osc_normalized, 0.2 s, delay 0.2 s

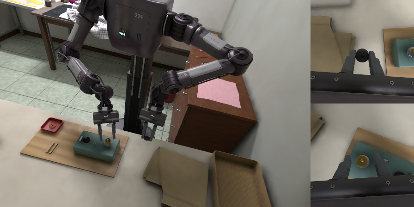R 490 63 131, 47 32 -82, 56 -83 0, 47. L 458 242 193, 53 3 -85, -1 -100 -4, 27. Camera 937 317 840, -73 -11 -67, -30 94 17

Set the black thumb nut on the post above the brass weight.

[-0.045, -0.296, 0.030, -0.007, 0.010, -0.124, -0.09, 0.001, -0.014, -0.001, 0.000, 0.000, 0.000, 0.72]
